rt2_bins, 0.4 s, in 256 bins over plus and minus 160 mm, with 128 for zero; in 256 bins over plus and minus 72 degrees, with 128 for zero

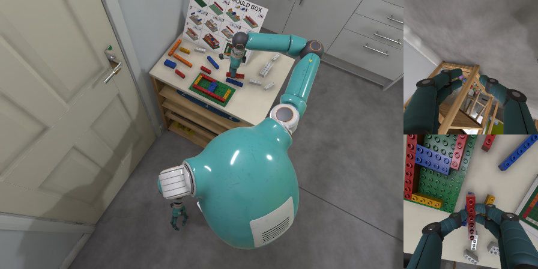R 496 -276 833, 4 -2 -100, 81 -59 5, 10, tips 0 -13 145, 12 14 146, -12 14 146. L 7 320 234, -68 31 -66, 1 -90 -43, 30, tips 0 24 146, 12 -23 147, -12 -23 147. Base. Camera -109 263 1828, 35 -21 -91, -48 -88 2

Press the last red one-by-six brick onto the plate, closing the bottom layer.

0 126 167 126 127 128 96 255 128 128 128 128 128 128 128 128 128 128 128 128 128 128 128 194 128 128 128 128 128 128 128 128 128 128 128 128
